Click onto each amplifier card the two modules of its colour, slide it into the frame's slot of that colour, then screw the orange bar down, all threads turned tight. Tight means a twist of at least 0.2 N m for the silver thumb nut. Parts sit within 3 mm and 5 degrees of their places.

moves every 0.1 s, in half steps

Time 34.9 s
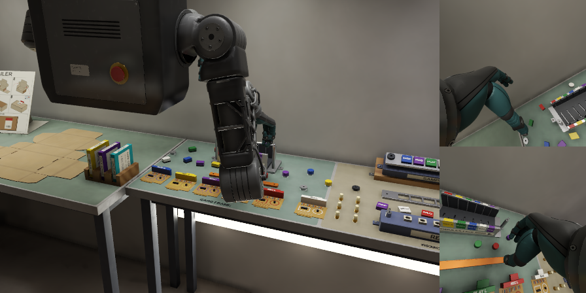C522 R532624566500600500580500560039t515519625i524573626m506573625r490541566e512603463 L486576627500600500466500406096t515512623i523394624m506394625r490459566e391557601

R473550526499562498500t500508499i500495499m500495499r500500498e482514558
R478550530500562500500t500503499i500498499m500498499r500500499e503510566
R481550530500564500500t500500501i500501500m500501500r500499500e495510573
R485550533500564500500t500498501r500500501e470508577
R484550535500562500500e446506580
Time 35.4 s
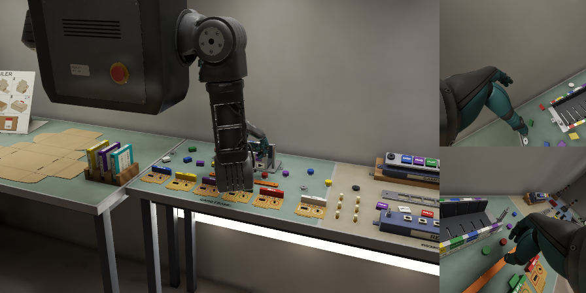C522 R527636574500600499600500509035t515522625i524572625m506572625r490540566e508606480 L486575627500600500465500406096t515512623i523394624m506394625r490459566e391557601

R485550537500562500500e440502581
R489548535500560500500e461496582
R494542529500554500500e486492569
R500534519500542500500e505492553
R501520509500524500500e506494529
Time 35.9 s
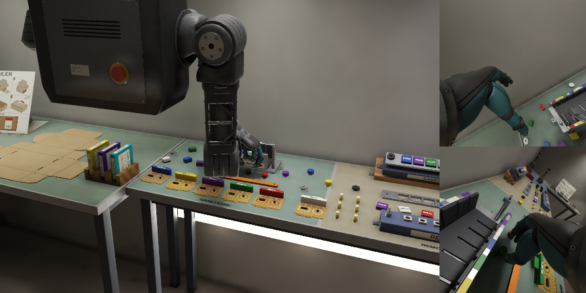C522 R525647581500600499594499465035t515522625i524572625m506572625r490540566e500605498 L486575627500600500465500406096t515512623i523394624m506394625r490459566e391557601

hold
hold
hold
hold
R500518504502500499500t500507499i500495500m500495500
R501534509503500501500
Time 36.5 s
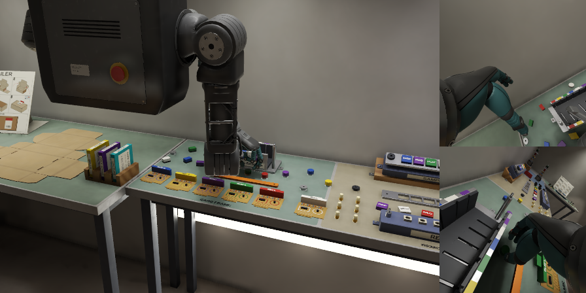C522 R525649581501600500593499464029t515525624i524569625m506570625r490540566e500604500 L486575627500600500465500406096t515512623i523394624m506394625r490459566e391557601

R500536507t500506500i500495500m500495500
R500524504t500503500i500495500m500495500
R500514500t500503500i500495500m500495500
Rt500504500i500495500m500495500
Rt500499500i500501500m500495500
